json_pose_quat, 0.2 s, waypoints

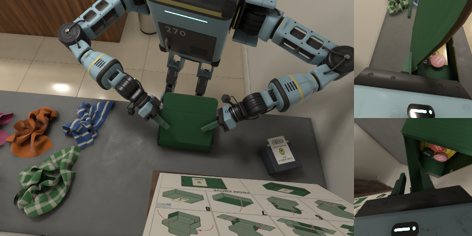R 488 54 151, 19 83 -52, -81 -17 -56, 38. L 455 201 152, 47 -69 -54, -83 -13 -55, 9. Base. Camera 805 186 896, -43 -12 -90, -34 94 3
{"right": {"position": [0.488, 0.054, 0.151], "rotation": [0.464, -0.751, 0.445, 0.150], "gripper": 0.038}, "left": {"position": [0.455, 0.201, 0.152], "rotation": [0.062, 0.584, -0.657, 0.474], "gripper": 0.009}, "base": [0.000, 0.000, 0.000]}

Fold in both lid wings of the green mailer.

{"right": {"position": [0.496, 0.003, 0.171], "rotation": [0.458, -0.754, 0.443, 0.156], "gripper": 0.048}, "left": {"position": [0.455, 0.200, 0.151], "rotation": [0.063, 0.584, -0.658, 0.471], "gripper": 0.004}, "base": [0.000, 0.000, -0.001]}
